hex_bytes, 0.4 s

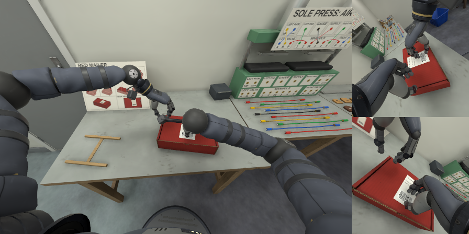R 54 441 331, 1 100 1, 12 -1 99, 26, tips 15 28 124, 21 68 125, 4 70 125, -13 70 121, -28 72 109. L -59 399 399, 2 100 -7, -100 2 -5, 28, tips 15 -25 124, 21 -68 125, 4 -68 125, -12 -69 121, -27 -71 109. Base. Head 6 46. Camera 545, 0 72 70, 100 0 0

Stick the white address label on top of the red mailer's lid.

7FE8F58A1853800801B278008008008008008008008008008007F380080080080083BCBC6C5800800800B4C800800800800800800800800800800800800800800800800800800800800
